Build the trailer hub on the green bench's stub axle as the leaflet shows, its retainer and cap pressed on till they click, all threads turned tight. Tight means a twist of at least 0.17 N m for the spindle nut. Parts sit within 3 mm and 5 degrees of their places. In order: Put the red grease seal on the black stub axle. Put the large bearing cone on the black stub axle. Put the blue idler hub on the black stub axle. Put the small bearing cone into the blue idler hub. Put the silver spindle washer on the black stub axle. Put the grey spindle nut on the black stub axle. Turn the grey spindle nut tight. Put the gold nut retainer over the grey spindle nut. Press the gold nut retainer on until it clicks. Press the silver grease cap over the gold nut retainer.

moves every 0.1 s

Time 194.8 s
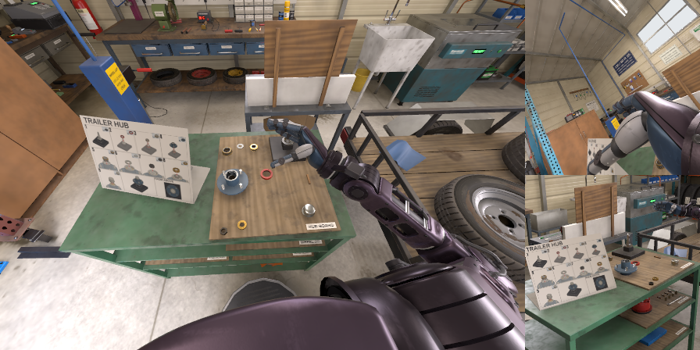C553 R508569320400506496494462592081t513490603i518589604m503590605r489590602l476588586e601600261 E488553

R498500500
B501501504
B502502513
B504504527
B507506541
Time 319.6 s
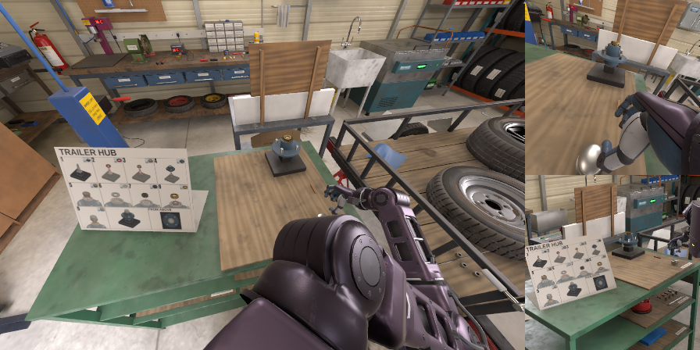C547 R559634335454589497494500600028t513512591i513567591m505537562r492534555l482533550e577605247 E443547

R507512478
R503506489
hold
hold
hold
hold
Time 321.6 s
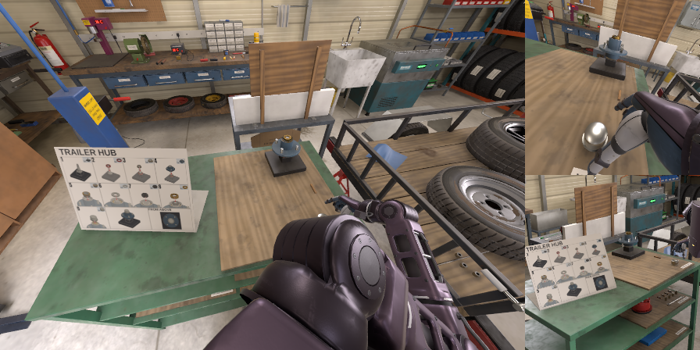C547 R562637329454589497494500600061t513490603i513589604m505537562r492534555l482533550e575605241 E443547

hold
hold
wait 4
R494505500t500514502i500490502
R490511500
R488517500t500512501i500491501
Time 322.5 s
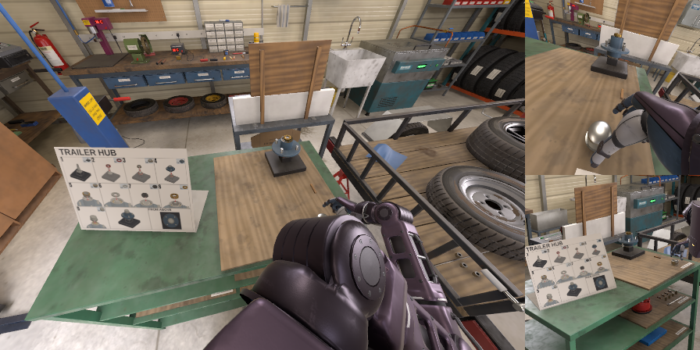C547 R559640329454589497494500600046t513500605i513580605m505537562r492534555l482533550e574606241 E443547

R489519500i500495500
R492516500t500503500i500496500
R494511500t499508499i500486500
R497506499t500499498i500498500
Rt500498499
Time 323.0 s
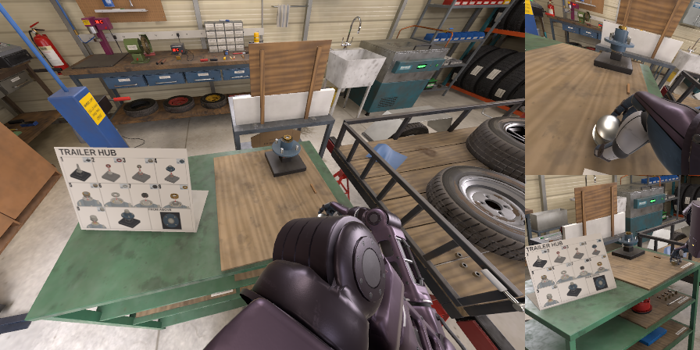C547 R557647329454589497494500600033t513508605i513569606m505537562r492534555l482533550e571610241 E443547

hold
Rt500504500i500494500
Rt500511500i500488500
Rt500511500
Rt500510500i500488500
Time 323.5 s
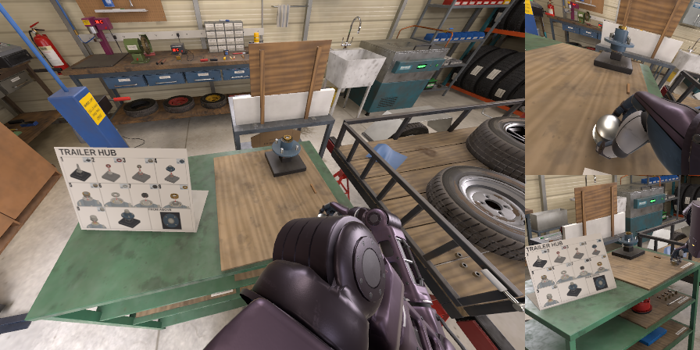C547 R557647329454589497494500600026t513513605i513565606m505537562r492534555l482533550e571610241 E443547

Rt500500499i500496499
Rt500509498i501488497m500500498r500500499l500500499
R499500500t501518496i502481495m500500497r500500497l500500498
Rt502523495i503480494l501500498
Rt502525494i503478494m500500497l501501498
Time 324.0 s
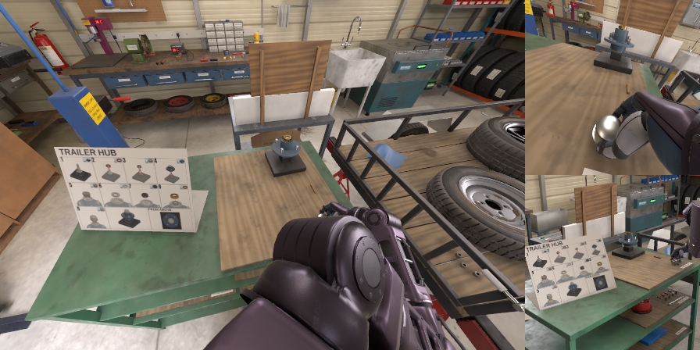C547 R557647329454589497494500600024t513513604i513562605m505537559r492534552l482533548e571610241 E443547

Rt502524495r500500498l501501498
Rm500500497r500500498
Rr500500498l500500498
hold
R499498500m500500498r500500498l500500498
R499494500
R498489500
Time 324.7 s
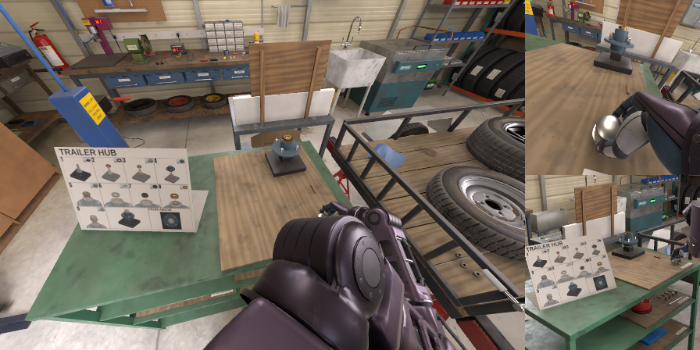C547 R557646329454589497494500600024t513513604i513562605m505537555r492534549l482534544e571609241 E443547

R497480504m500501498r499501499l500501499
R496471509
R492464519500501500500
R489461528e516494531
R486462536500502500500r500501499
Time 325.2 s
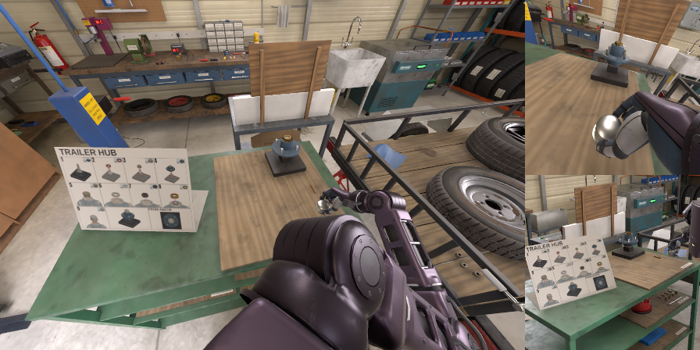C547 R554631336455589497495500600024t513513604i513562605m505538553r491534548l482535543e577606249 E443547

R485465540
R484469542500502500500
R483471544501502500500
R482474546501503500500
R482476546e508478551
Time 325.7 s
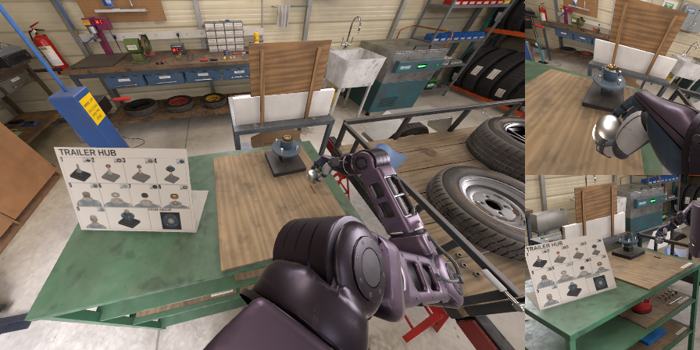C547 R547617356454589499498500600024t513513604i513562605m505538553r492535547l482535543e582601274 E443547

R482479547500502499500e506474550
R482481547500503499500e498478550
R482483549501503500500e490484549
R481486549501502500500e487483548
R481489550501502500500
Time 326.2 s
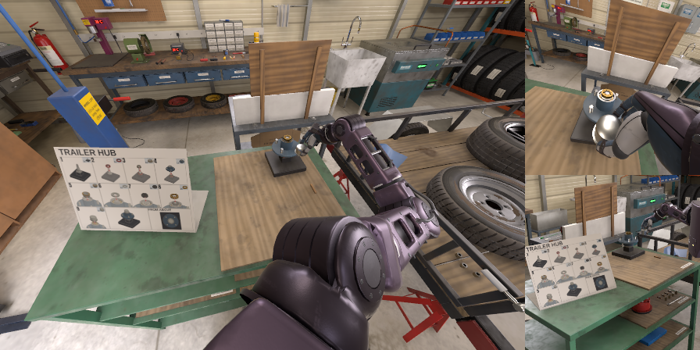C547 R538606383454589500502501600024t513513604i513562605m505538553r492535547l482535543e581590300 E443547

R482492551501503499500
R483497549
R484502544
R488505533501501500500
R492505521
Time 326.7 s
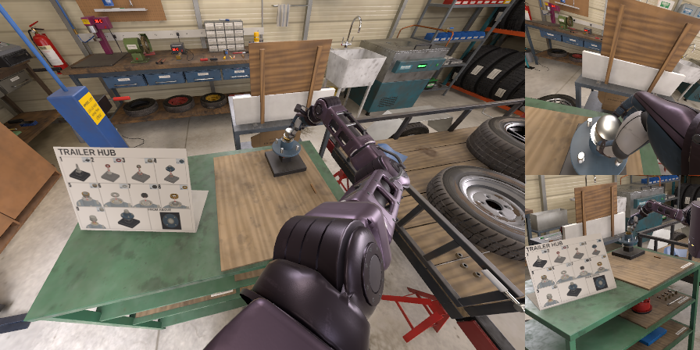C547 R530605406455589501505501600024t513513604i513562605m505538553r492535547l482535543e571580319 E443547

R496504510
hold
hold
hold
hold
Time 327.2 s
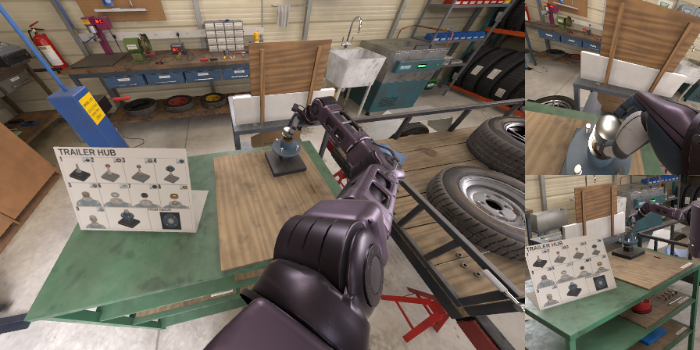C547 R529606409455589502505500600024t513513604i513562605m505538553r492535547l482535543e569579321 E443547

hold
R500500498
hold
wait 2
R499500498499500499500t503533489i504469488r500501500
R498502498t504536487i505466486
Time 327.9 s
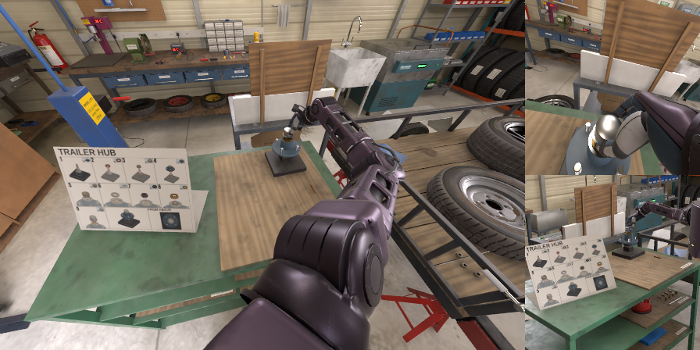C547 R529606408455589502505501600024t513514604i514562605m505538553r492536547l482535543e569579321 E443547

R497503498499500498500t504538486i505464485
R498504498499500499500
R499505498r500500499
R499505499
R499505499
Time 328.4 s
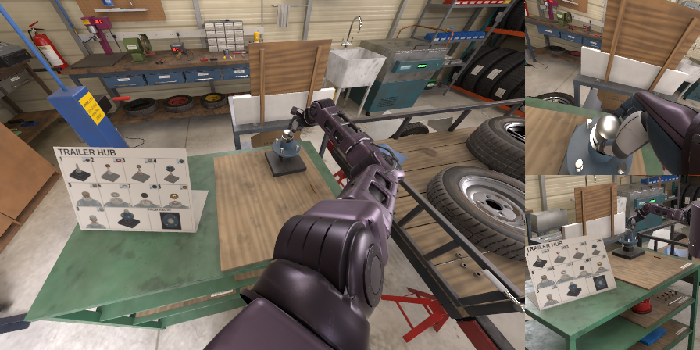C547 R528609408456590501505502600023t513515604i512562605m505538553r492536547l482535543e569579321 E443547

R499505499
R499505499
R499505499
R499505499
R499505499
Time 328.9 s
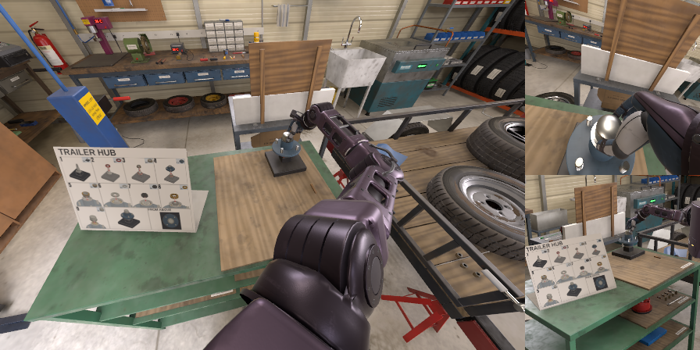C547 R528612408456590501505502600023t513515604i512562605m505538553r492536547l482535543e569580321 E443547

R500505499
R500507499
R499509499
R499510499t502536487i506463484
R499512499
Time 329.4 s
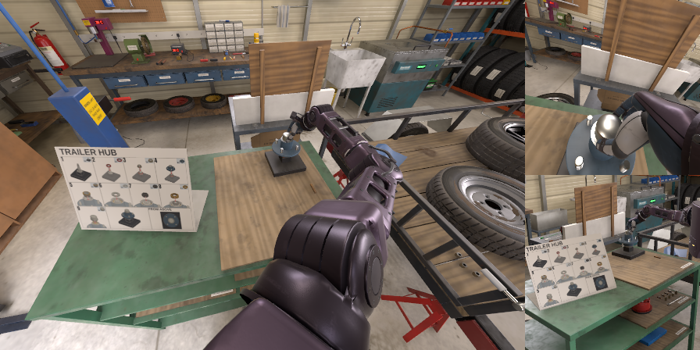C547 R528612409456590502505500600023t514515604i513562605m505538553r492536547l482535543e569580322 E443547

R499514499
R499514499
R498501501499500499500
hold
R498502500
